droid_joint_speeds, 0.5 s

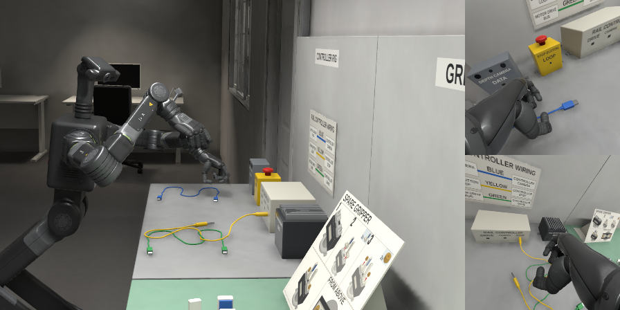R joints 90 72 -41 117 72 -103 73, 449 -359 1124, 20 23 -95, 84 -54 5, 14, tips 17 26 106, 17 68 108, 6 43 75, -10 40 66, -21 39 60. L joints 78 44 -71 111 53 -64 70, 536 87 911, 2 -36 -93, -100 7 -5, 15, tips 17 -26 107, 17 -68 108, 6 -44 75, -10 -40 66, -21 -39 59. Torso joints 225. Base. Camera 386 -2470 1484, 8 98 -17, 100 -8 2

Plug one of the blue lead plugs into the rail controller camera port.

[0.00, 0.00, 0.00, 0.00, 0.00, 0.00, 0.00, 0.85, 0.000, 0.000, 0.000, 0.000, 0.000, 0.000, 0.000, 0.000, 0.000, 0.000, 0.000, 0.000, 0.000, 0.000, 0.000, -0.12, -0.26, -0.08, -0.08, -0.26, 0.00, 0.13, 0.85, 0.000, 0.000, 0.000, 0.000, 0.000, 0.000, 0.000, 0.000, 0.000, 0.000, 0.000, 0.000, 0.000, 0.000, 0.000, 0.000, 0.000, 0.000, 0.000]
